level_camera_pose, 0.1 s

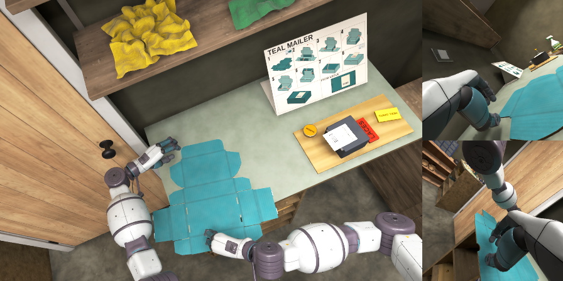R -138 1166 150, -24 91 33, -91 -33 24, 30, tips 22 33 153, 30 83 154, 6 84 155. L -329 1149 502, 50 74 45, -55 68 -50, 32, tips 21 -32 153, 30 -85 155, 6 -84 155. Base. Camera 1200, -13 90 42, 99 15 0
R465792287476591533409467524030t500500500i500500500m500500500 L418787376550574545445568450032t500500500i500500500m500500500 B500500500

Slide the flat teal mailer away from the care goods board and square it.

R466795287476591533409467524030t500499500m500499499 L420789378550573546445568451032t500499500
